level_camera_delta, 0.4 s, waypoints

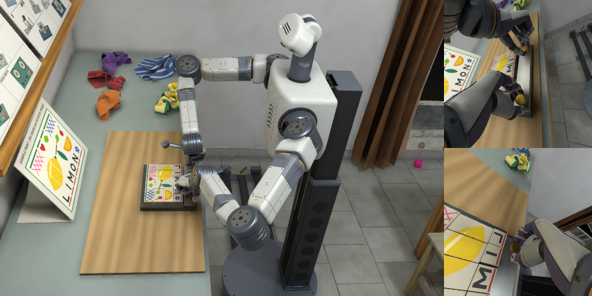R -40 1175 1403, 0 100 0, 8 0 100, 21, tips 15 28 125, 24 65 125, 6 64 126, -10 40 66, -22 39 59. L -26 1176 1233, 0 100 0, 53 0 -85, 21, tips 15 -28 125, 24 -65 126, 6 -64 126, -10 -40 66, -21 -39 59. Base. Camera 2029, 4 61 79, 100 -7 0

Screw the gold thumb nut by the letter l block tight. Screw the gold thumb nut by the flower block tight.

R501500500500540500481t503530488i498487496m499486494r500500497l501501497 L500501501499540500482t503474490i498513496m500511495r500499497l501500497 B500500500
